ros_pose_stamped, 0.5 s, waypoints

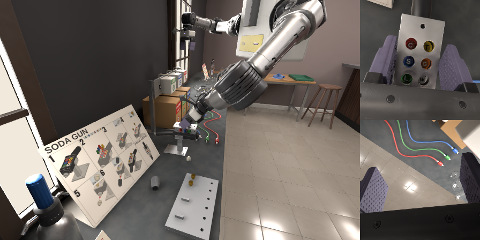R 326 -402 510, 4 3 -100, 47 -88 -1, 94. L 403 74 179, 62 -25 -74, -37 -93 0, 55. Base. Camera 517 824 549, -11 -90 -42, -99 11 1
right_pose: {position: {x: 0.3263, y: -0.4019, z: 0.5099}, orientation: {x: -0.970, y: -0.242, z: -0.024, w: 0.011}}
right_gripper: {position: 0.0940}
left_pose: {position: {x: 0.4032, y: 0.0740, z: 0.1794}, orientation: {x: 0.916, y: -0.177, z: 0.353, w: 0.069}}
left_gripper: {position: 0.0549}
base: {forward: 0.0000, left: 0.0000, turn_left: 0.000}

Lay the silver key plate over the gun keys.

left_pose: {position: {x: 0.4025, y: 0.0744, z: 0.1665}, orientation: {x: 0.916, y: -0.177, z: 0.353, w: 0.069}}
left_gripper: {position: 0.0441}
